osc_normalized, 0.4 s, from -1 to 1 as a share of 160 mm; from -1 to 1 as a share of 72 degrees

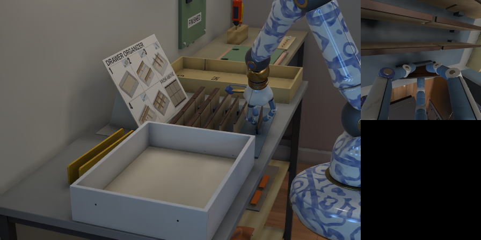R 312 -348 52, -6 -44 -89, -58 -72 39, 26, tips 0 -21 147, 18 11 146, -18 11 147. Camera 368 1355 696, 11 -93 -36, -99 -12 0

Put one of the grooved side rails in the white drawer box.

[0.072, -0.015, 0.206, 0.024, 0.036, 0.088, 0.45, 0.000, -0.042, 0.002, 0.037, 0.020, -0.002, -0.038, 0.016, -0.001]
